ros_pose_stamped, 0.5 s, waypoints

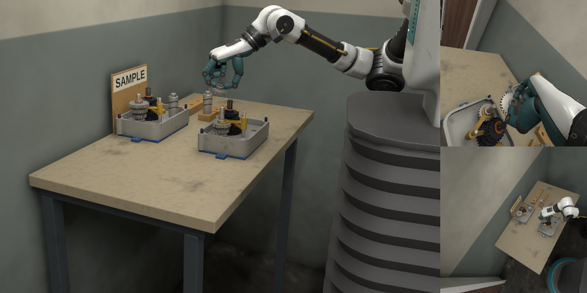R 479 -309 956, 18 9 -98, 88 43 19, 8, tips 19 30 107, 18 62 109, 6 45 63, -10 43 56, -22 41 51. Base. Camera 186 857 1261, 22 -91 -36, -97 -25 4
pose: {position: {x: 0.4787, y: -0.3095, z: 0.9562}, orientation: {x: 0.527, y: 0.844, z: 0.083, w: 0.052}}
gripper: {position: 0.0078}
thumb: {thumb_x: 0.0187, thumb_y: 0.0303, thumb_z: 0.1073}
index: {index_x: 0.0179, index_y: 0.0615, index_z: 0.1090}
middle: {middle_x: 0.0064, middle_y: 0.0447, middle_z: 0.0630}
ring: {ring_x: -0.0101, ring_y: 0.0425, ring_z: 0.0559}
little: {little_x: -0.0217, little_y: 0.0414, little_z: 0.0510}
base: {forward: 0.0000, left: 0.0000, turn_left: 0.000}

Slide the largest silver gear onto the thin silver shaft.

pose: {position: {x: 0.4844, y: -0.2975, z: 0.9404}, orientation: {x: 0.538, y: 0.836, z: 0.088, w: 0.059}}
gripper: {position: 0.0000}
thumb: {thumb_x: 0.0197, thumb_y: 0.0491, thumb_z: 0.0966}
index: {index_x: 0.0222, index_y: 0.0408, index_z: 0.0957}
ring: {ring_x: -0.0101, ring_y: 0.0425, ring_z: 0.0558}
little: {little_x: -0.0213, little_y: 0.0413, little_z: 0.0512}
